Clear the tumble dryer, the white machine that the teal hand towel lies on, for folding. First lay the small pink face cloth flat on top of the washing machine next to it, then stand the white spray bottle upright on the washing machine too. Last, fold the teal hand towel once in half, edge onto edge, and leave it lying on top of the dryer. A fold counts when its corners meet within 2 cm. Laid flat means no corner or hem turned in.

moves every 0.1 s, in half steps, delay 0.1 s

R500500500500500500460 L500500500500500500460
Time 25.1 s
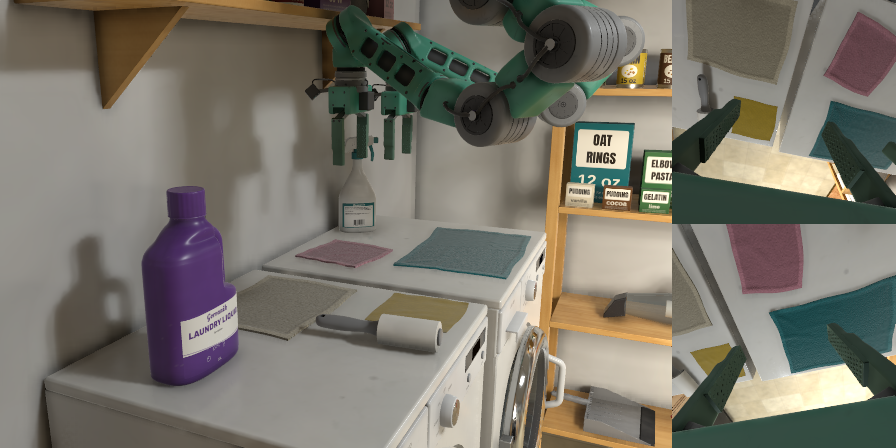C514 R537551631500600500543500590104e625520619 L508547581500600500543500590104e565518513

R500512502500490500460 L503512508500512500460
R501528508500476500460e502522498 L508532521500530500460e498508504
R503548514500458500500 L512554535500552500500
R500562520500446500500 L513570546500568500460
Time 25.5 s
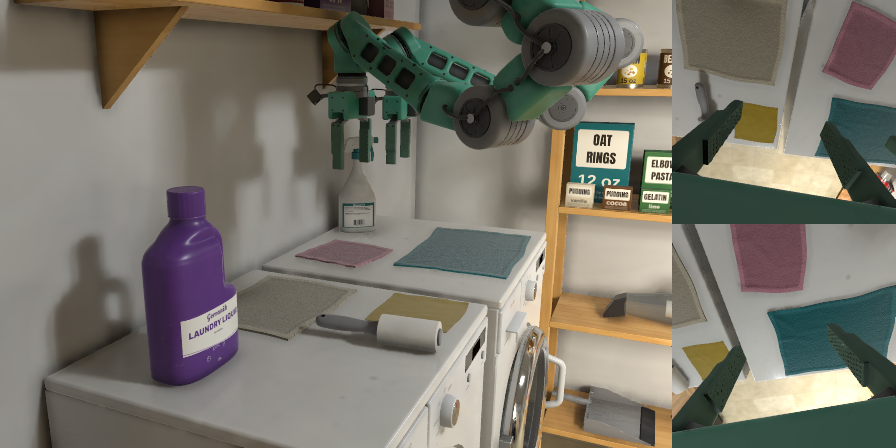C514 R537555632500600500533500594102e625522619 L509551583500600500555500584095e564519513

R498572524500438500460 L510578555500576500460
R495574528500436500460 L506582559500578500460
R491574527500436500460 L504582561502580500460
R487574529500438502460 L500582562502580500466
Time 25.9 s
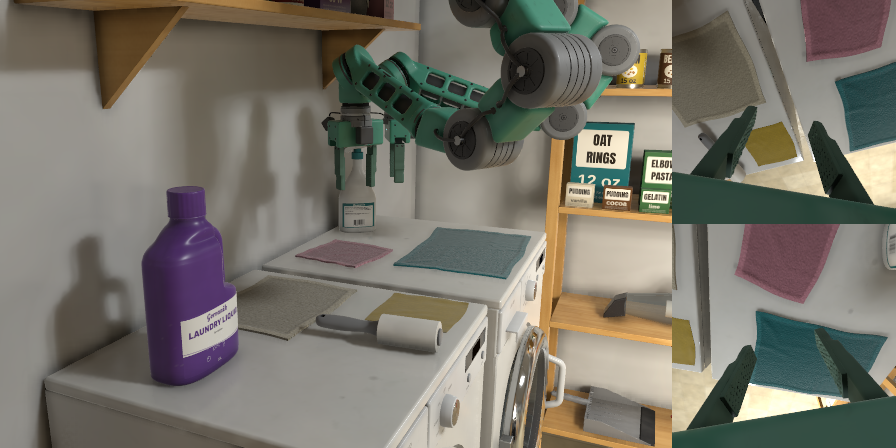C514 R536570637501600500490500599068e626527618 L511567594500600499590500544059e561528518

R485574531500438502466 L496582562502580500500
R483574530500436502500 L495582564500580500500
R483574530500436500500 L493582566500580500500
R483572532500438500500e482506502 L493580566502578500500e487510527
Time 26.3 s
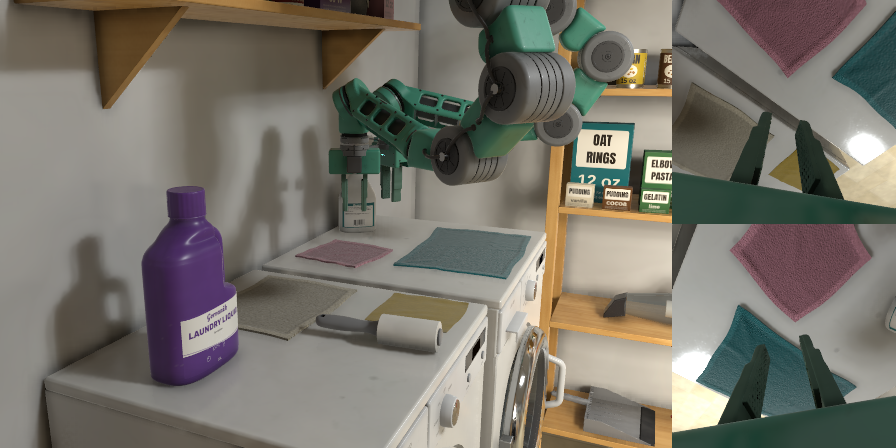C514 R533585643500600500448500585032e624531618 L510583607500600499599500490030e557536526

R485566531500444502500 L494574558502570500500
R486556523500452502500 L495562548500560500500
R490538515502468502500 L495540534502540500500
L497518514502520500500
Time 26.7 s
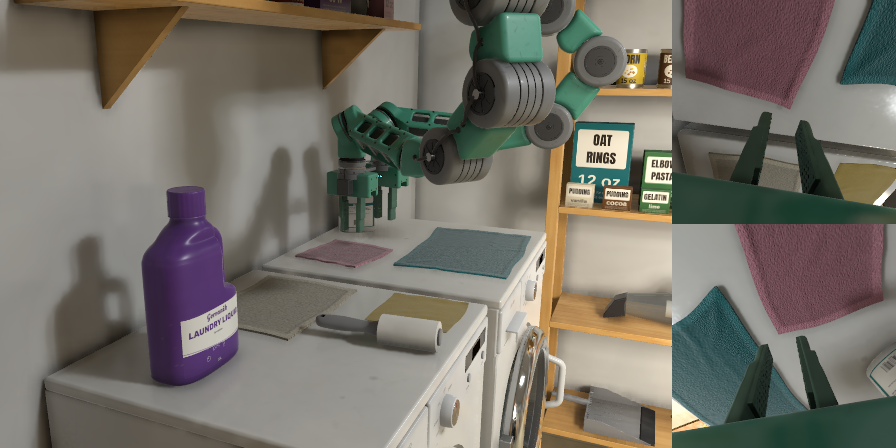C514 R530597648500600500420500560030e620532619 L509597618500600499584499447030e553537534

R502504500500496500500
hold
hold
R498516500 L498516500500498502500
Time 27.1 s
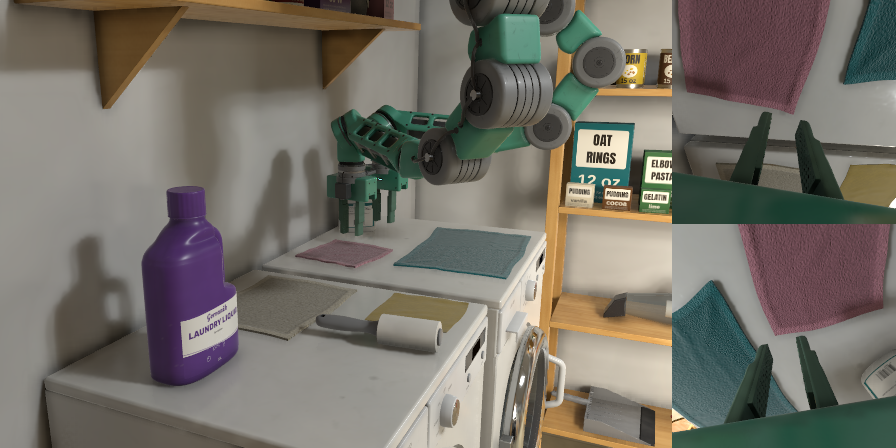C514 R530598649500600500418500557030e620533619 L509599619500600500582500442030e553537535

R498536500 L498536500
R498556500 L500558500
R498564502 L498564500502498500500
R500562502 L500562498
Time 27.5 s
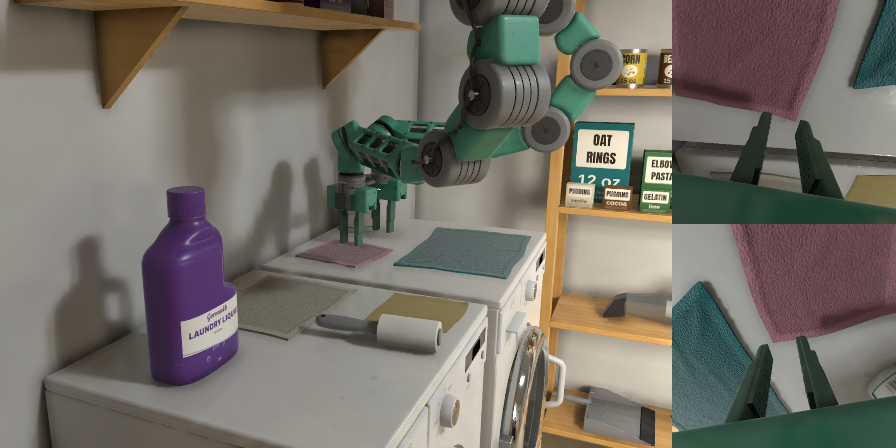C514 R529606649500600500418500557030e619534619 L509607619500600500582500443030e553538536

R500550502 L498548500
R500534502 L500534500
R500522500 L500522500
L500510500
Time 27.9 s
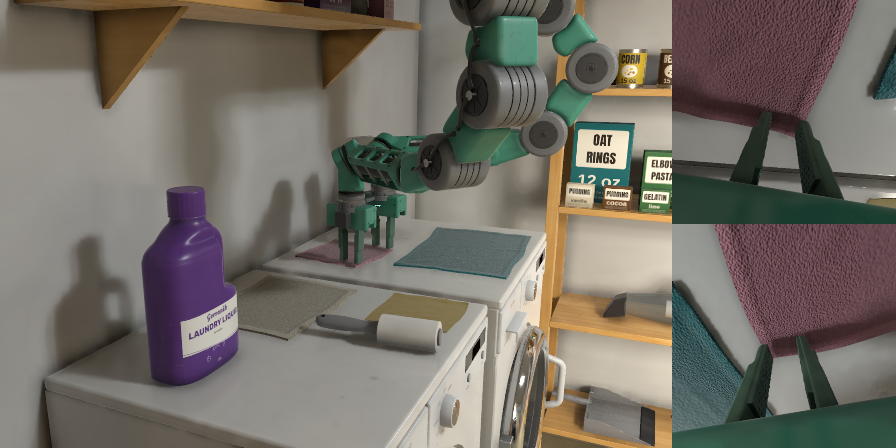C514 R529616649500600500418500557030e618537619 L509616619500600500583500444030e552540536

L500504500
hold
R500500500
hold
R500504500 L500502500
R500508500 L500508500
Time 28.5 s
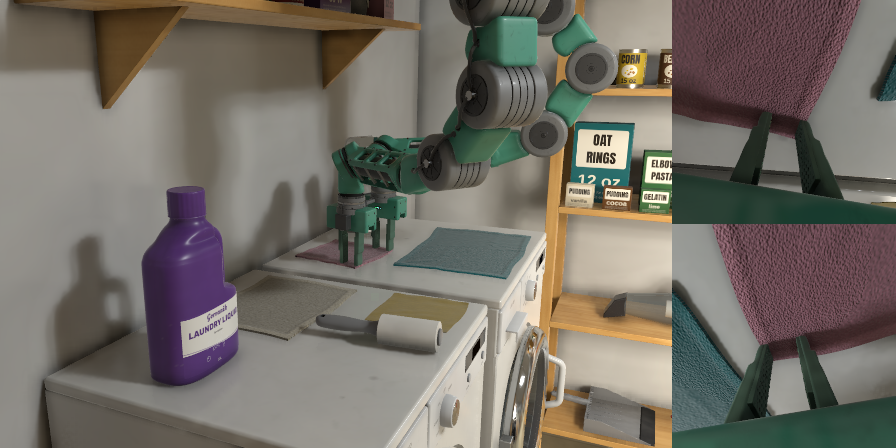C514 R529617649500600500418500557030e618537619 L509617619500600500583501444030e552540536

R500510500 L500512500
R500512500 L500514498
R500500500 L500500498
hold
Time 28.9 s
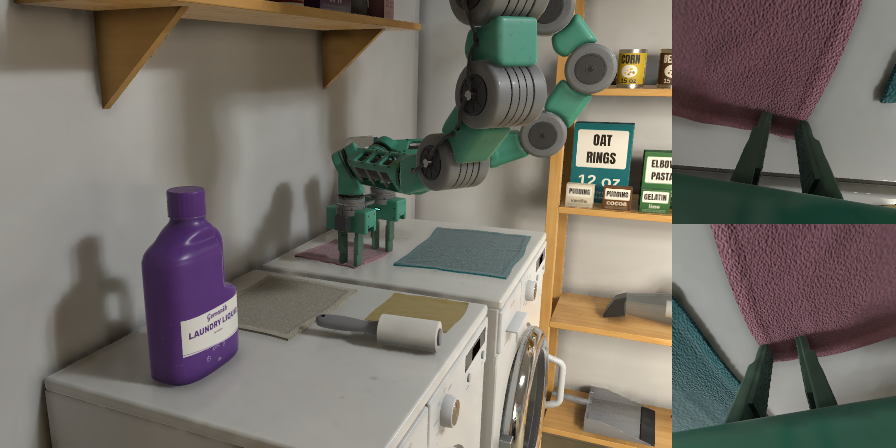C514 R529617649500600500418500557029e617537620 L508617620499600501583501444029e552540536

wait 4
R502504500500500500490 L502504498500500500490
R502506500500500500490 L502506498500500500490
R502506500500500500490 L502506498500500500490
hold
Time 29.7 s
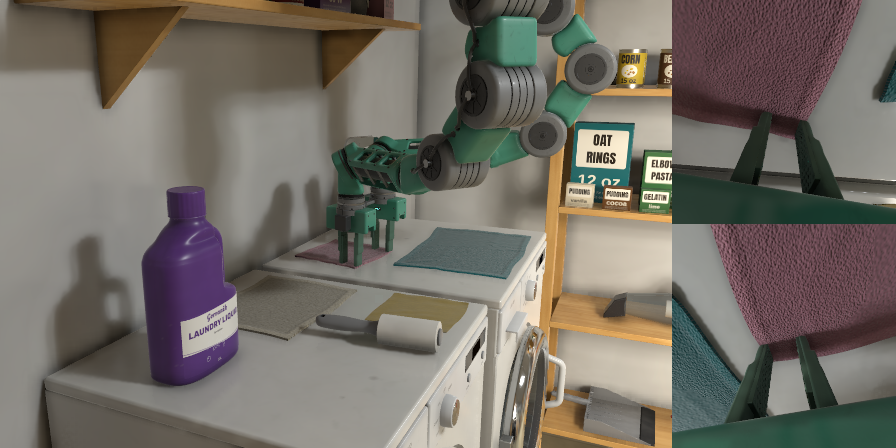C514 R529617649500600500418500557029e618537619 L508617619499600501583501444029e552540536

R502506498500500500490 L502508498
R502506500500500500490 L500510498498500500490
R502506500500500500492 L500508498500500500490
R500506500500500500495 L500508498500500500491
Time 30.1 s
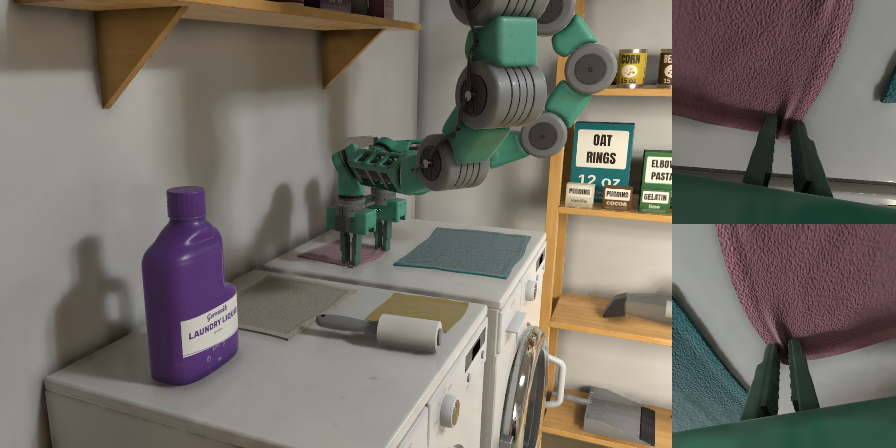C514 R529618649500600500418500557010e618537619 L508618619499600500583501444018e552540536

R502506498 L502508498500500500493
hold
hold
R502484498500500498500 L502484496498500498500
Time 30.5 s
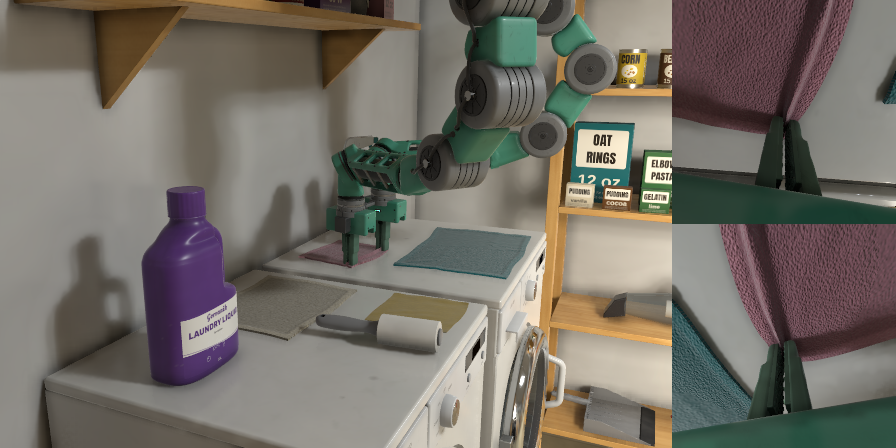C514 R529618649499600500418500557005e618538619 L508618619499600501583501444006e552540536

R502458498500500498490 L502460496
R500430500 L500430500
R498412502 L500412502
R498404502 L498404502
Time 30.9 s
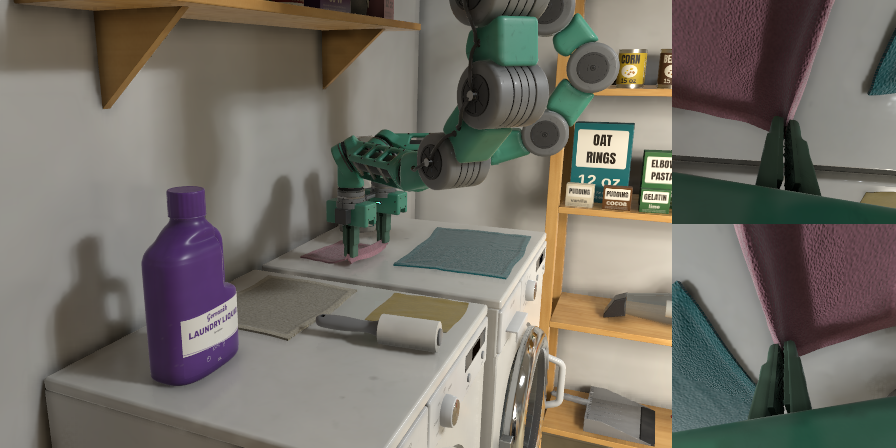C514 R530611649500600500418500557004e619536619 L509611619500600500583500443005e553539536

R500404500 L500404500
R502406496 L502404500
R505406494 L506404497
R513408489 L513410491
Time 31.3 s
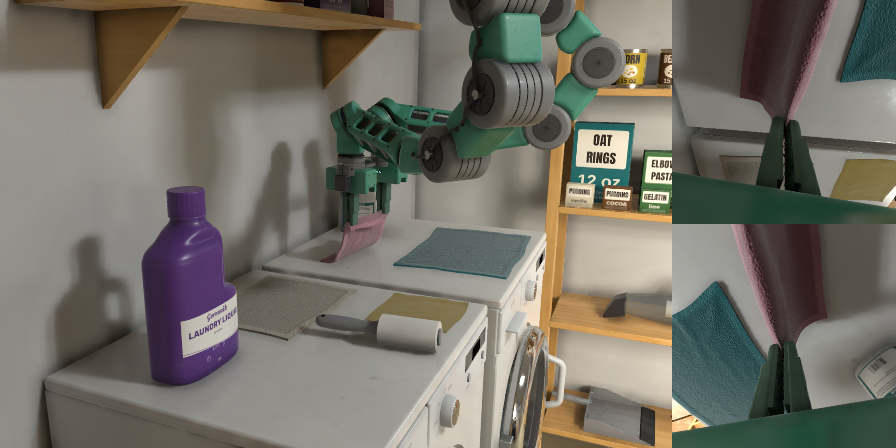C514 R529592649500600500418500557004e619532619 L509591619500600500583500444005e553536535

R522412482e515468495 L522412484e502488498
R532422467500498498500 L531420469498498500500
R531434453500496498500e529484495 L535434449498496500500
R513446433500492498500 L522448426498492498500
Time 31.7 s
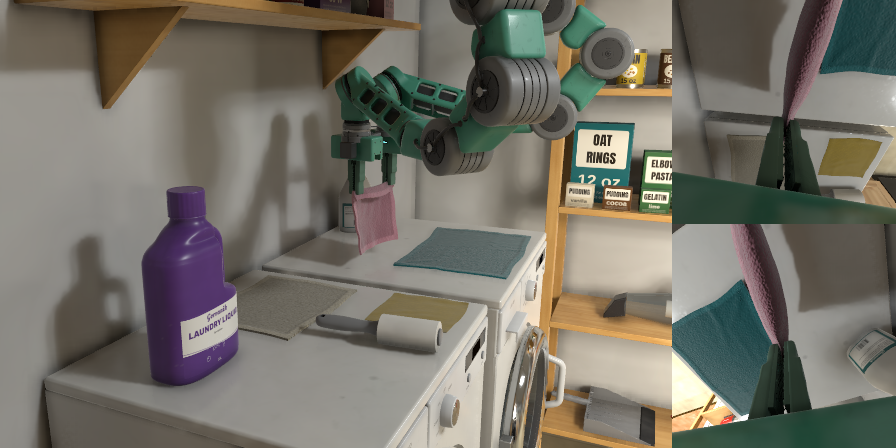C514 R533574645500600500418500557004e623527618 L513573616500600500583500444005e554533534

R486456418500488498500 L501456412500488498500
R465464412498484498500 L480464401500484500500
R455470411498484500500 L472470401498484500500
R457476425500486500500 L473476415498486500500
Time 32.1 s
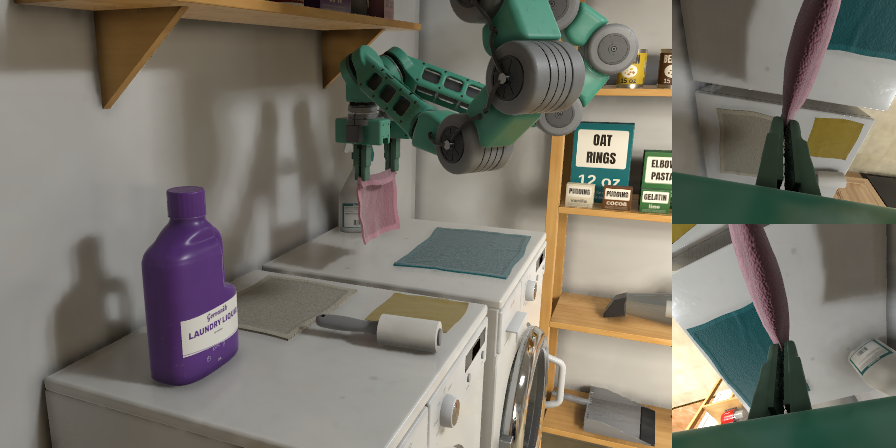C514 R532564630501600501414501551004e622525620 L514564599500600501587500450005e560530521

R464480440500488500500 L477482433498488500500
R479490466 L488492461
L496498483
R500500500
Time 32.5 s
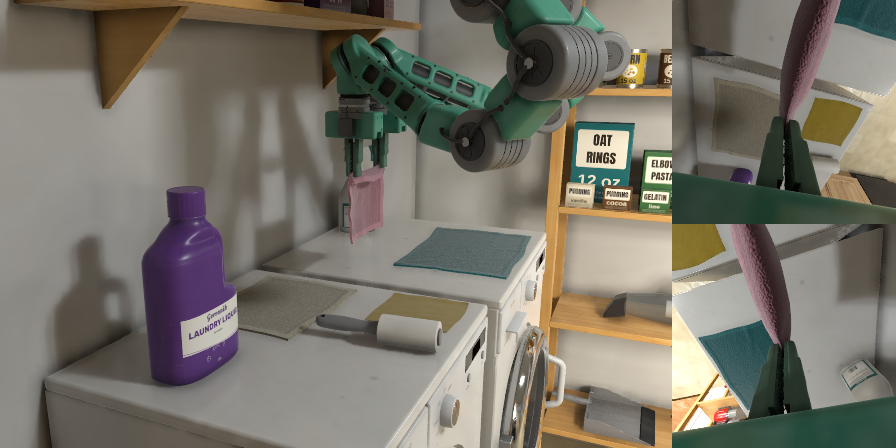C514 R525560618501600501410501544004e615524620 L509560585500600500590500457005e564528514

hold
R500500500500498500500
hold
hold
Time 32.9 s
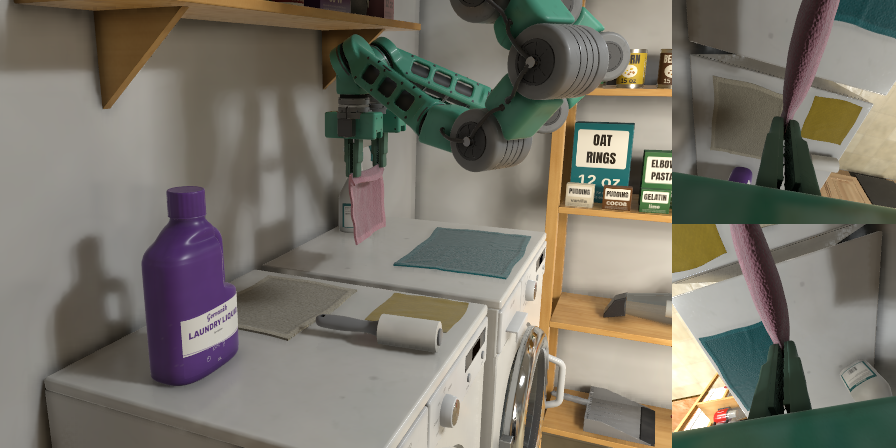C514 R525560618501600501410501544004e615524620 L510560585500600499590500457005e564528514

hold
hold
hold
hold
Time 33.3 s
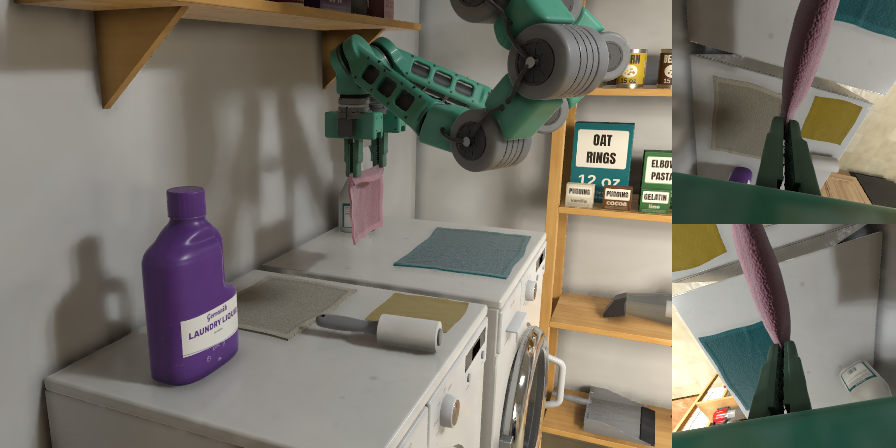C514 R525560618501600501410501543004e615524620 L510560585500600499590500457005e564528514

B500503500
B499509500
B498518500
R500500498 B497526500
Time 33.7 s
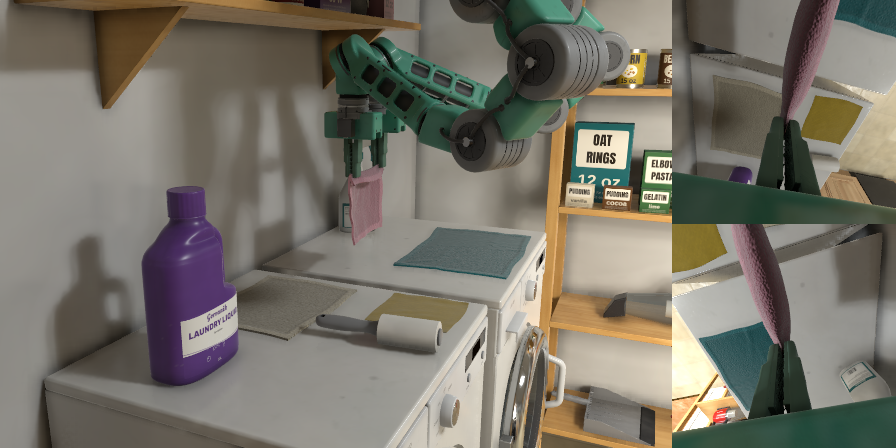C514 R524560616501600501410501543004e614524619 L509560584500600499590500457005e563528513

B496534500
B495541500
B495549500
B494554500
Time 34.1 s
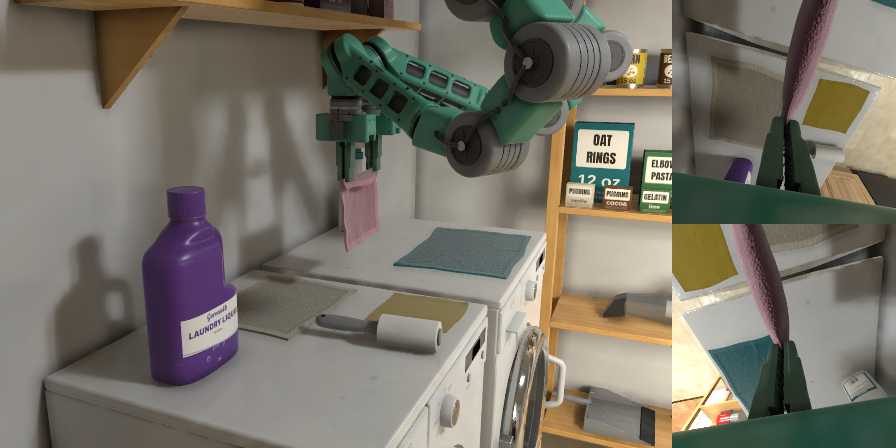C514 R520560603501600501410501543004e610524605 L505560570500600499590500457005e558528499

B494559500
B493562500
B493565500
B493568500
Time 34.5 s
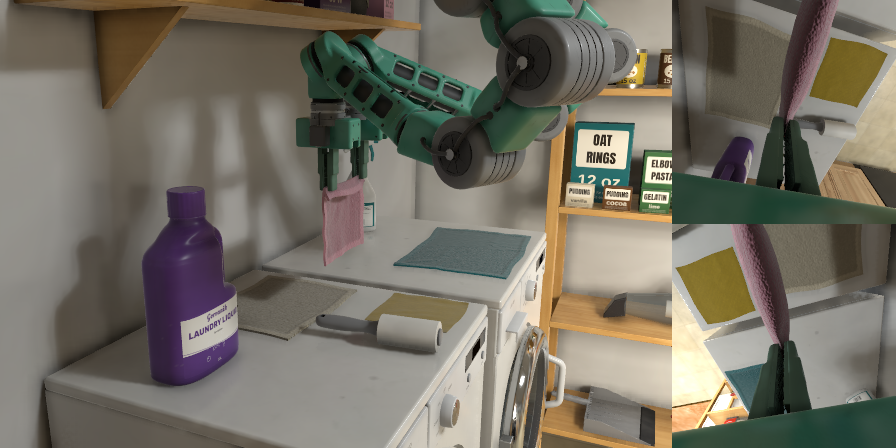C514 R511560579501600501410501543004e601524581 L496560546500600499590500457005e550528475

B492570499
B492569499
B492568500
B493566500
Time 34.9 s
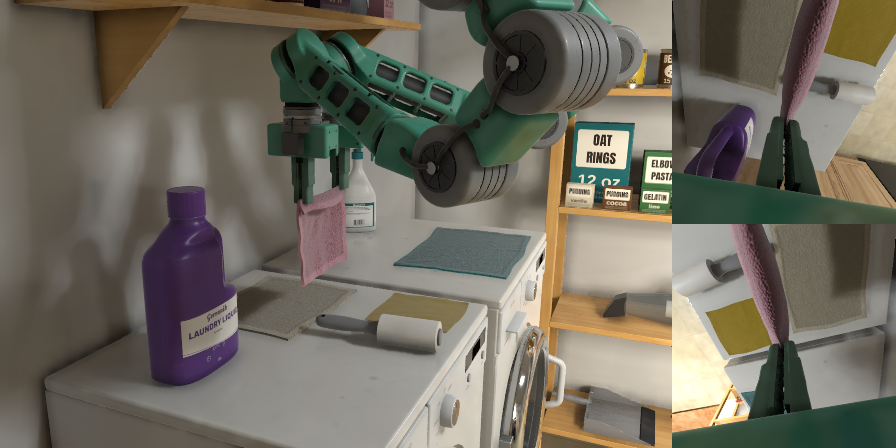C514 R502560550501600501410501543004e591524552 L486560517500600499590500457005e540528446

B493563500
B494559500
B494554500
B495548500
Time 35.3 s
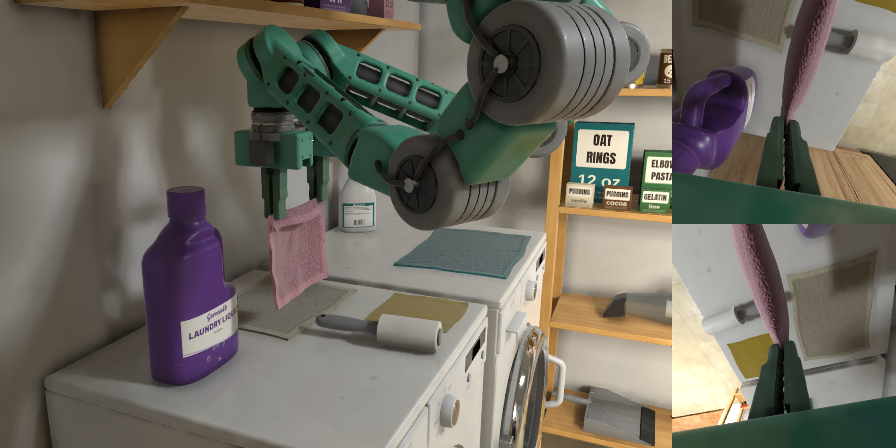C514 R492560523501600500410501543004e582524526 L477560490500600499590500457005e531528420

B495542500
B496535500
B497528500
B498519500
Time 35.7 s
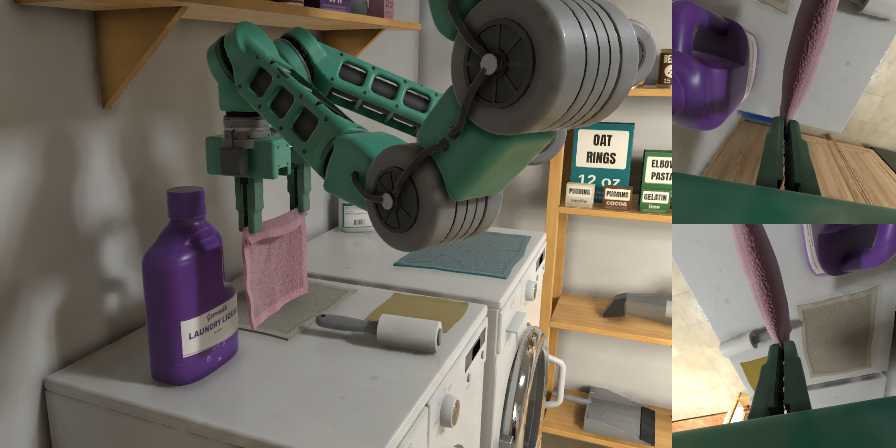C514 R486560505501600501410501543004e576524508 L470560472500600499590500457005e524528402

B499511500
hold
hold
hold
